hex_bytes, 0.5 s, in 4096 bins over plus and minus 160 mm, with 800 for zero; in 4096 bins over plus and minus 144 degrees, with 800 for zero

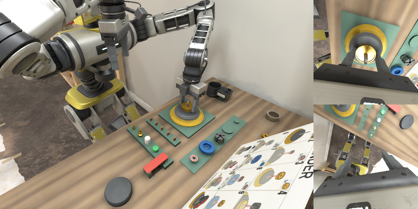R -118 218 505, 0 100 0, -16 0 -99, 92. L 126 443 543, 0 100 0, 65 0 -76, 56. Base. Camera 1289, -1 63 78, 100 1 0

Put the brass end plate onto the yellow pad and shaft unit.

80080080080080080029E8017FD84A800800800670800800800
